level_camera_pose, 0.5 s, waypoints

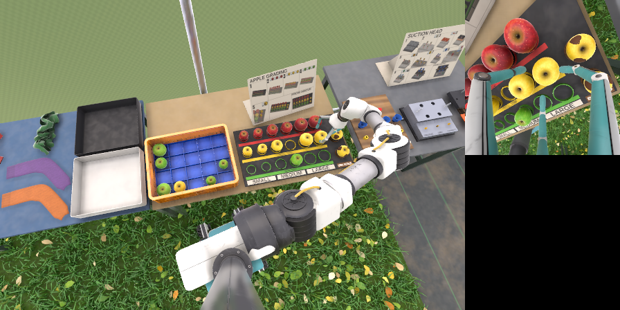R 507 1149 570, -9 99 5, 58 9 -81, 83, tips 0 -48 199, 42 24 199, -41 24 199. Base. Camera 1252, -1 93 36, 100 1 0
R627787392491599505558509419083t500500500i500500500m500500500 B500500500

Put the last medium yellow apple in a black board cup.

R600776382491600503555507417083
